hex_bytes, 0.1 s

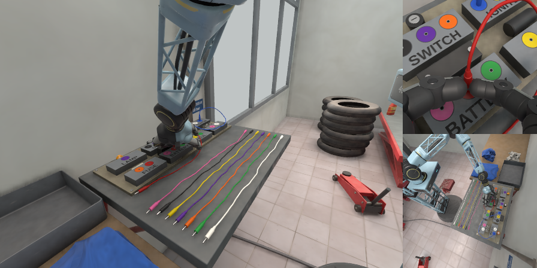R -122 318 670, -17 70 70, 97 -1 25, 2, tips 0 -16 158, 30 94 176, 0 9 161, -30 94 176. Base. Camera 378, -2 39 92, 100 5 0

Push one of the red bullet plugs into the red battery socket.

8047FE7F8800800800FF1800800800800800800800800800800800800800800800
